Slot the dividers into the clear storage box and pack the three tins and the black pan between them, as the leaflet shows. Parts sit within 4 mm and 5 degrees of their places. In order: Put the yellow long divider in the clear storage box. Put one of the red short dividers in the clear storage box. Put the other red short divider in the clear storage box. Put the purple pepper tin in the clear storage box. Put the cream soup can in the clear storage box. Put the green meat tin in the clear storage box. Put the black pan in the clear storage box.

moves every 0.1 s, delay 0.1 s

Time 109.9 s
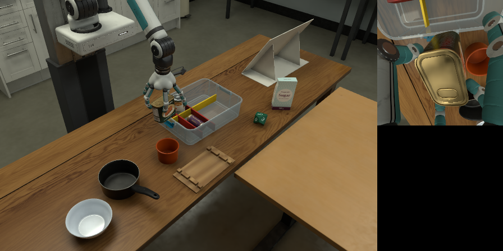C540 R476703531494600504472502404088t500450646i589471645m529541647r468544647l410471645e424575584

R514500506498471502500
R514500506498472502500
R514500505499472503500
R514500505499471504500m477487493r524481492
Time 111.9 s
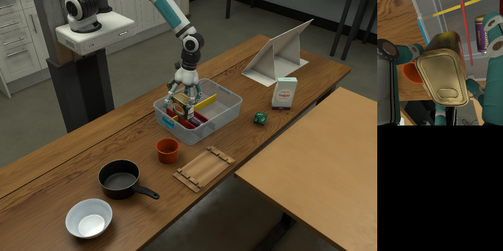C540 R496707538483597484587507451088t500450646i589471645m529541647r468545646l410471645e438583591

hold
Rt500517496m475488492r526483492
hold
hold
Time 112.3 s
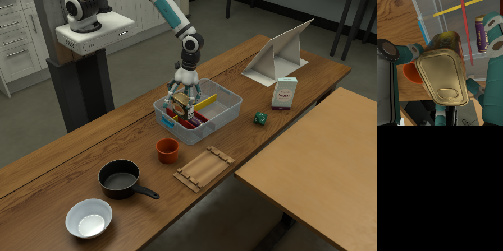C540 R495707538483597484587507451088t500450646i589471645m529541647r468545646l410471645e438583591

hold
hold
hold
hold
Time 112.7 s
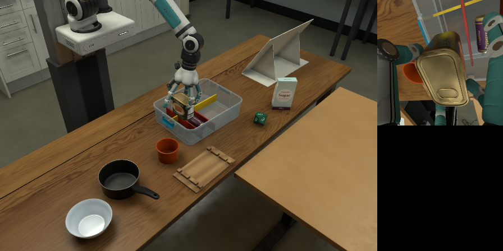C540 R495707538483597484587507451088t500450646i589471645m529541647r468545646l410471645e438583591

hold
hold
hold
hold
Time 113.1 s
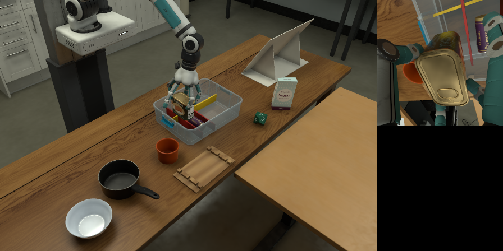C540 R495707538483597484587507451088t500450646i589471645m529541647r468545646l410471645e438583591

hold
hold
hold
hold
